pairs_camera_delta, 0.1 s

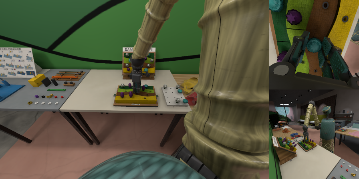R 17 -4 683, 0 76 65, -23 63 -74, 33. Base. Head -28 41. Camera 535, 0 -76 -66

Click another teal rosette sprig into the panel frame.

position x=+0 y=+4 z=+4 grip=-11 | base forward=+0 left=+0 turn_left=+0.0 | head pan=+0.1 tilt=+0.0
